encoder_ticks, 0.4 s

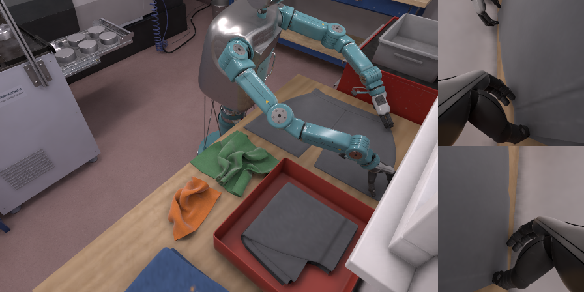R joints 74 25 -38 40 51 -42 -54, 780 -363 17, 39 -38 -84, 74 67 4, 52, tips 15 13 124, 21 80 125, 4 80 125. L joints 92 11 -97 52 66 -29 -17, 748 54 17, 51 21 -83, -45 89 -4, 52, tips 15 -13 124, 21 -80 125, 4 -80 125. Torso joints 210. Base. Camera 507 -1137 867, -31 60 -74, 88 47 0
2894,2338,1615,2498,2631,1566,1434,52,15,13,124,21,80,125,4,80,125,3098,2176,941,2642,2796,1719,1849,52,15,-13,124,21,-80,125,4,-80,125,210,0,0,2048

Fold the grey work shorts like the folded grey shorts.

2894,2335,1616,2492,2632,1570,1429,44,16,21,124,21,76,125,4,78,125,3104,2172,918,2638,2808,1731,1856,44,16,-21,124,21,-75,125,4,-78,125,210,0,0,2048
